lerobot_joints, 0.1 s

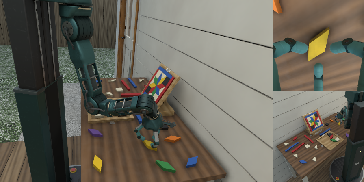R joints 21 12 105 39 -101 118, 449 -71 850, 0 0 -100, -59 -81 0, 47, tips 0 -31 136, 28 16 136, -27 16 137. Torso joints 688. Base. Camera 420 -783 1431, -7 91 -42, 99 12 9
{"j1.pos": 21.3, "j2.pos": 11.5, "j3.pos": 104.9, "j4.pos": 39.3, "j5.pos": -101.4, "j6.pos": 117.9, "grip.pos": 32, "thumb_x.pos": 0.0, "thumb_y.pos": -31.3, "thumb_z.pos": 136.3, "index_x.pos": 27.8, "index_y.pos": 16.1, "index_z.pos": 136.4, "middle_x.pos": -27.3, "middle_y.pos": 15.8, "middle_z.pos": 136.6, "t1.pos": 688.0, "forward.pos": 0.0, "left.pos": 0.0, "turn_left.pos": 0.0}

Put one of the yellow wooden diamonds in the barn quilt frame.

{"j1.pos": 21.2, "j2.pos": 11.3, "j3.pos": 104.7, "j4.pos": 39.2, "j5.pos": -100.9, "j6.pos": 117.7, "grip.pos": 31, "thumb_x.pos": 0.0, "thumb_y.pos": -30.5, "thumb_z.pos": 136.3, "index_x.pos": 27.9, "index_y.pos": 16.4, "index_z.pos": 136.4, "middle_x.pos": -27.6, "middle_y.pos": 15.4, "middle_z.pos": 136.7, "t1.pos": 688.0, "forward.pos": 0.1, "left.pos": 0.0, "turn_left.pos": 0.0}
